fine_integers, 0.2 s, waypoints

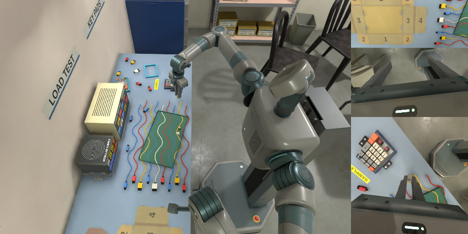R 416 -454 59, 0 1 -100, -52 85 0, 16. L 429 336 273, 0 0 -100, 0 -100 0, 128. Base. Camera 512 476 1119, -5 -58 -81, -100 10 -1
41574,-45401,5873,-8532,30183,82,1603,42948,33564,27314,-31416,-20,22,12800,0,0,0

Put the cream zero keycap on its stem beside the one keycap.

39899,-52095,5879,-11784,29116,-25,1300,42943,33579,27313,-31412,-19,27,12800,1,0,-1
